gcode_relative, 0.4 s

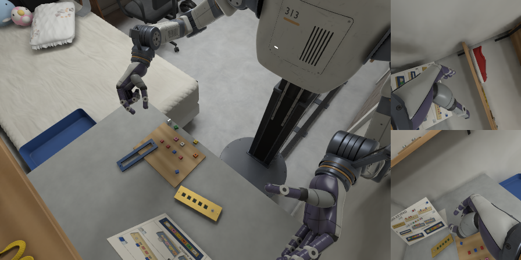R 482 -284 1122, 33 80 -50, 86 -48 -20, 15, tips 15 26 124, 15 68 125, 6 43 74, -10 40 67, -21 39 60. L 525 191 1257, 79 -59 14, -61 -75 26, 96, tips 15 12 123, 21 -106 124, 4 -106 125, -13 -107 122, -28 -104 102. Base. Camera 652 135 1642, -37 -38 -85, -68 73 -3

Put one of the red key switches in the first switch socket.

T1 G91 G1 X-13.6 Y12.8 Z-80.7 A-10.4 B1.7 C10.2 S14.7
